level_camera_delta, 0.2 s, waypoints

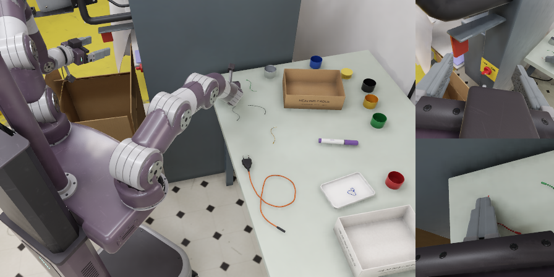R 29 1038 1205, -9 53 84, 99 0 11, 0. L -438 811 1183, 60 27 75, 77 7 -63, 94. Base. Camera 1056, -3 75 66, 100 4 0

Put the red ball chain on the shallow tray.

R500502501500501500500 L501500501 B500500500
